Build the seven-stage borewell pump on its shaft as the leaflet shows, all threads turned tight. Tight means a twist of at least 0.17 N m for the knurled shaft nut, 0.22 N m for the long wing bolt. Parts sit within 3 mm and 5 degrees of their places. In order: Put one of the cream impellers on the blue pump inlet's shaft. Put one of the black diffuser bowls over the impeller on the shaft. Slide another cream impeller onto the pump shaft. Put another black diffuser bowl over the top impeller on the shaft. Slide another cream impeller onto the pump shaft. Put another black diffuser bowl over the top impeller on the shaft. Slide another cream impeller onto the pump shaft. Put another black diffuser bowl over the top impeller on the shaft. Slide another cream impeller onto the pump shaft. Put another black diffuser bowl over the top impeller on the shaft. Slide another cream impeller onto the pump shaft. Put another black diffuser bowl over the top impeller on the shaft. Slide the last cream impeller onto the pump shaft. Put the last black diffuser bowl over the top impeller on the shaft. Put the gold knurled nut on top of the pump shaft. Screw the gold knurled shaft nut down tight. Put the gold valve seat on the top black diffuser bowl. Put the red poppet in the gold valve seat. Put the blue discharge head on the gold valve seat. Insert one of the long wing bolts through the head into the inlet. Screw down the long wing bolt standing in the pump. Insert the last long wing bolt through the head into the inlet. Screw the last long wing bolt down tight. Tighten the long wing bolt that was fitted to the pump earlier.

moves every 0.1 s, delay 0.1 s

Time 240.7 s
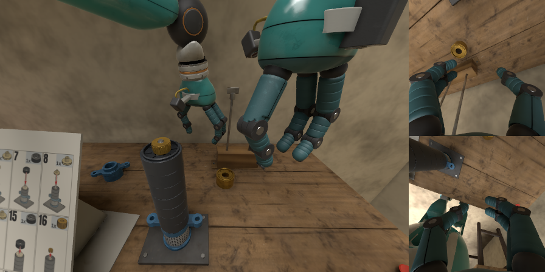C529 R527526283506600496589497546029t500476645i512523646m488522646e599472280 L500548333508599514415499553073t500546645i512456646m488455647e434469289 E500529

R545524493499495497500 L537537493497503501500
R545524493499496498500 L534537494497503502500
R545525493498496498500 L524534495498503501500
R545524493498496497500 L513527497499502500500
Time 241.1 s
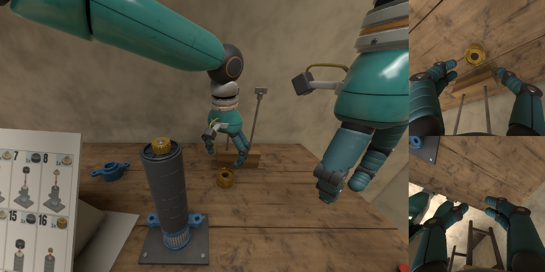C529 R545536280509600495586495551029t500476645i512523646m488522646e611474271 L513562331506599509417500556073t500546645i512456646m488455647e448477289 E500529

R544524493499496497500 L504515499
R544525493499496498500
R545525493499495498500 L500500501
R545525493499495497500
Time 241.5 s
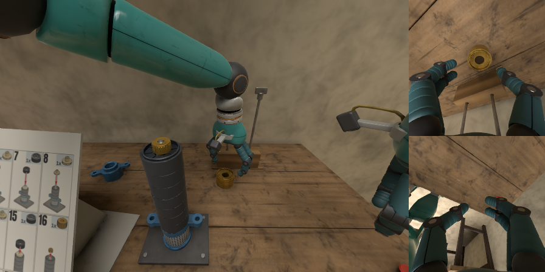C529 R567548276513599493581494558029t500476645i512523646m488522646e627473253 L515567331506599509418500557073t500546645i512456646m488455647e453483287 E500529

R544525493499496497500
R544525493499496498500
R543526493499496498500
R539527493499496498500
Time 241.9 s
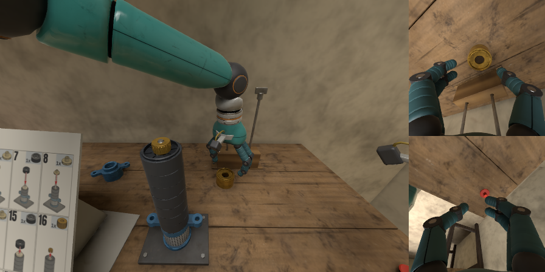C529 R587560273516598492577492563029t500476645i512523646m488522646e634471240 L515567331507599509418500557073t500546645i512456646m488455647e453483287 E500529

R528526496499497498500
R516523498500498498500
R507514499
hold
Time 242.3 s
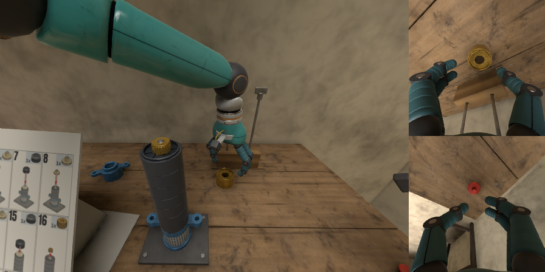C529 R595569272519598492575491566029t500476645i512523646m488522646e635473237 L515567331507599509418500557073t500546645i512456646m488455647e453483287 E500529

R500500500500500500500
hold
L500501500
L497508501
L495516503
